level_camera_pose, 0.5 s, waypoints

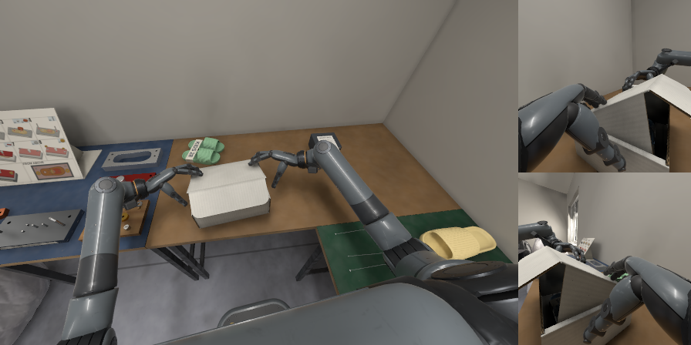R 15 527 436, -65 71 -26, -69 -42 58, 96, tips 17 -13 122, 29 105 124, 6 107 125, -18 108 121. L -237 527 375, 70 71 6, -35 42 -83, 96, tips 17 13 122, 28 -99 125, 6 -107 124, -18 -108 121. Base. Head -12 50. Camera 1476, 0 77 64, 100 0 0
R504632359435571474431458558096t500500500i500500500m500500500r500500500 L441632344570571506465542417096t500500500i500500500m500500500r500500500 B500500500 E500500

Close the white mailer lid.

R504632359435572475431457558096t500500501i500501500r500498500 L440633344570571506465542416096i500503500m500501500r500502500 E501499
